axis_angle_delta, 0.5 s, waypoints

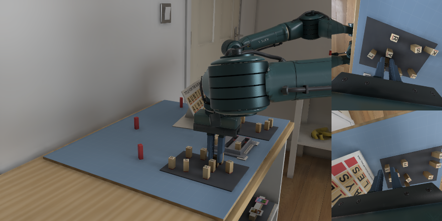R 537 -211 871, 0 0 -100, -100 -1 0, 21. L 435 152 844, 0 0 -100, 99 10 0, 13. Base. Camera 152 860 1222, 50 -81 -31, -85 -52 -1

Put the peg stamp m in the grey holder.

right position: 0.0 0.0 0.0
left position: 0.0 -0.3 4.0; rotation: -0.02 -0.05 -1.00 3.5; gripper: 0.0
base: 0.0 0.0 0.0
